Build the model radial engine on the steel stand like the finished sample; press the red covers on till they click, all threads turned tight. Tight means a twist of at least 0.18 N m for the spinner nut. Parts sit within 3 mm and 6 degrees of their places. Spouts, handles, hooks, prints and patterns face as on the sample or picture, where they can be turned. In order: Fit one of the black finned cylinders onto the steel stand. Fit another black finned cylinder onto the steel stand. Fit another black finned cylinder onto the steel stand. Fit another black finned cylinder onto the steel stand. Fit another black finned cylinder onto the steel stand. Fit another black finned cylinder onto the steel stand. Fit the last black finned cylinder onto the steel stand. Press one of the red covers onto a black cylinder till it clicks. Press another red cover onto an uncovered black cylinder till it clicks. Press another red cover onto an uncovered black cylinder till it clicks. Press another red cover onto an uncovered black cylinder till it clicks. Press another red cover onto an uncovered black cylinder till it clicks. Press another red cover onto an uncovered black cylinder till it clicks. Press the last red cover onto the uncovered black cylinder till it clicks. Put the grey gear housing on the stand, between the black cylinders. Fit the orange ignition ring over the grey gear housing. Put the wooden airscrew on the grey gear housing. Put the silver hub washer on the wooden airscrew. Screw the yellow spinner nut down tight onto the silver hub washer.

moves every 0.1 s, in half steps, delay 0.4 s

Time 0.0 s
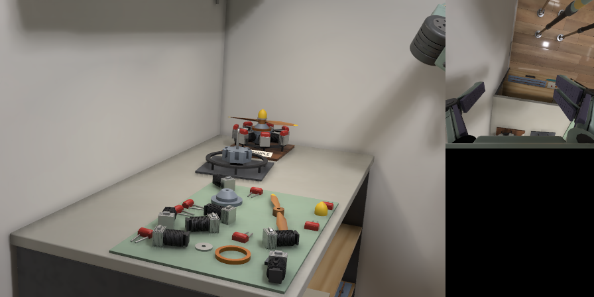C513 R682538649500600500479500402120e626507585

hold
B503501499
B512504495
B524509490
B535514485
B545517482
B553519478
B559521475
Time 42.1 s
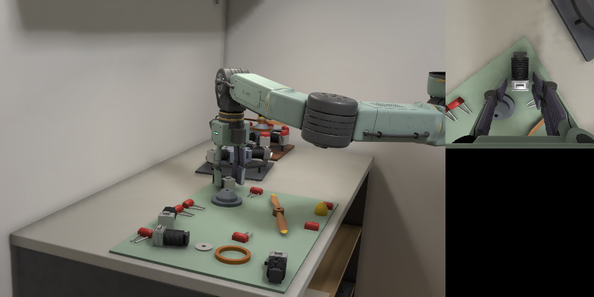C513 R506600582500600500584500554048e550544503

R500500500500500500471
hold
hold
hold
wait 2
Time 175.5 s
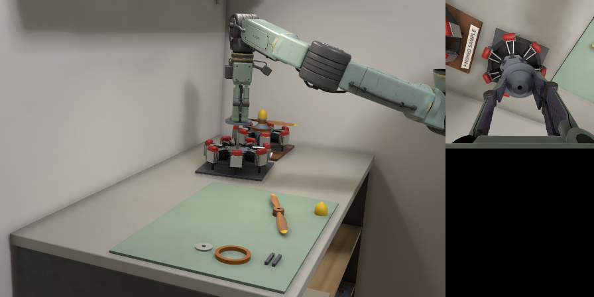C513 R513566635500600500506500400050e556524557

R500508500
hold
hold
R500500500
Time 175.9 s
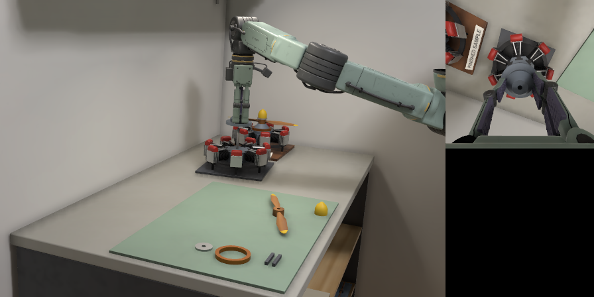C513 R513569638500600500506500400050e555524560

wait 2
R500504500
R499508497
R499510497
R501510498
R500510500
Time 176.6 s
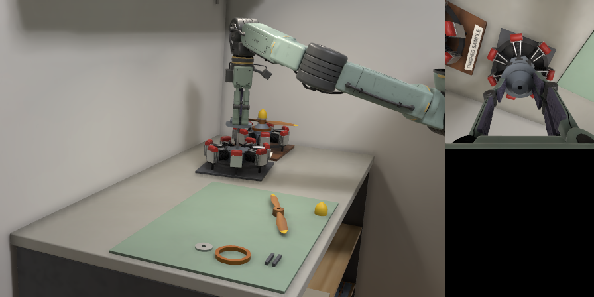C513 R513570638500600500506500400050e555525560

R500508500
R501508498
R500510496
R500512496
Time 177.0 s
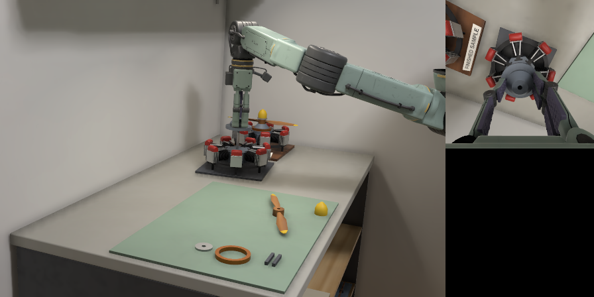C513 R513572638500600500506500400050e555526560

R499512497
R500508500
R498504504
R500504504
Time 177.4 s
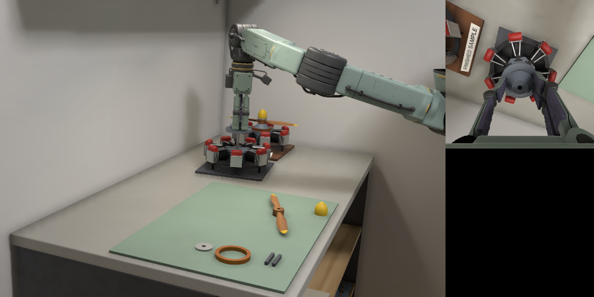C513 R513574638500600500506500400050e554527559

R500504504
R502500501
R503498499
R501498498
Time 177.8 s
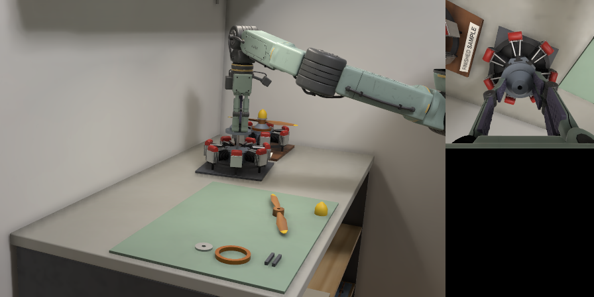C513 R513575638500600500506500400050e554527559

R498500499
R496500500
R496500500
R497500501
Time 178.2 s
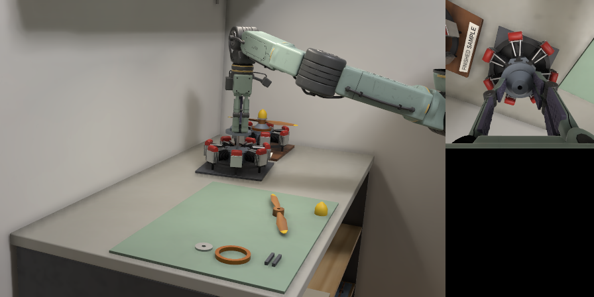C513 R513575638500600500506500400050e554528559

R500502500
hold
R500500500
hold
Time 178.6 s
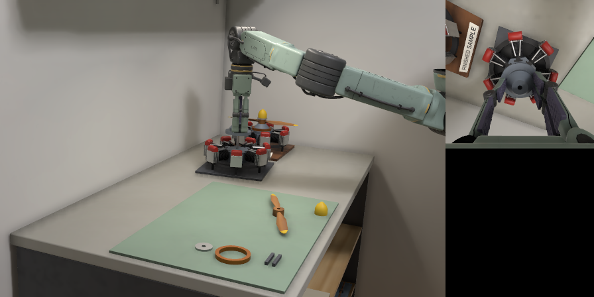C513 R513575638501600500506500400050e554528559

hold
R500510500
R500522500
R500530500
R500532500
R500530500
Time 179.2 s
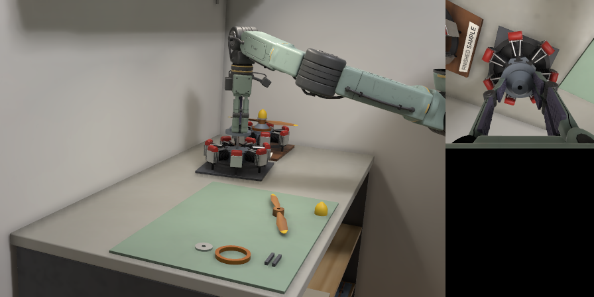C513 R513575638500600500506500400050e554528559

R500530500
R500526500
R500520500
R500512500
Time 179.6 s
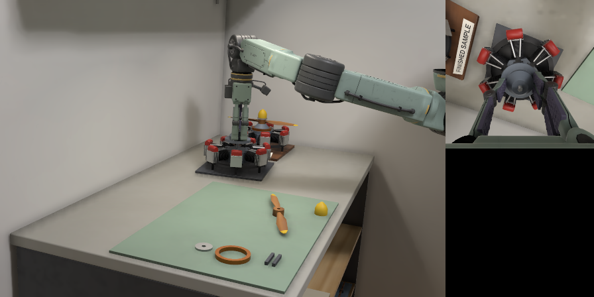C513 R513582638500600500506500400050e554530558

hold
R500502500
hold
hold
